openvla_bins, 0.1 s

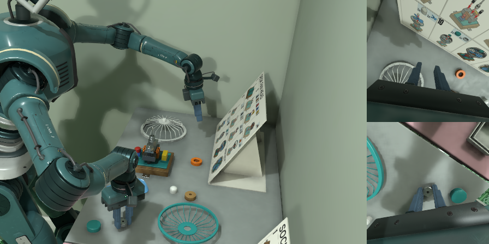R -170 282 1296, -7 88 46, -82 22 -54, 24. L 56 -24 1720, 13 86 49, 16 47 -87, 32. Base. Camera 882, 8 -88 -46

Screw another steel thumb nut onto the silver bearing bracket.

130 115 134 128 128 128 0 128 128 128 128 128 128 75 128 128 128
